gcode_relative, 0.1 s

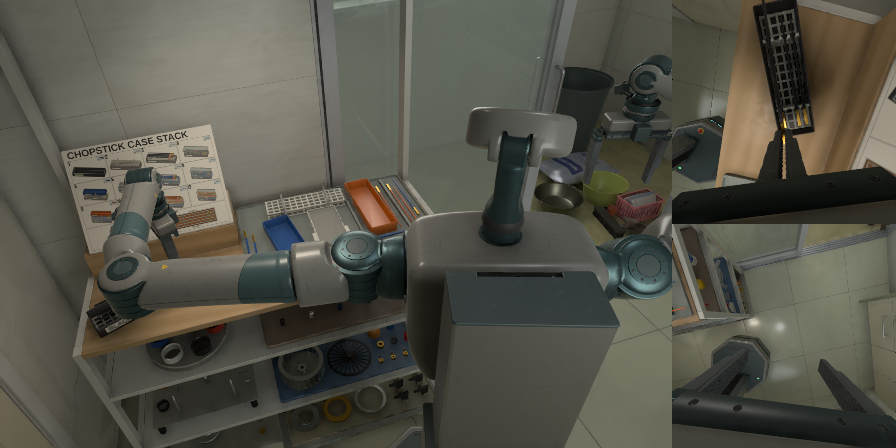R 469 -377 278, 0 0 -100, 0 -100 0, 128. L 345 769 103, 0 -2 -100, 74 68 -2, 6. Base. Camera -570 186 951, 78 11 -61, 8 -99 -7

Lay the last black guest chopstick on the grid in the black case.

T2 G91 G1 X0.1 Y1.2 Z-11.3 A0.0 B0.0 C0.0 S0.1
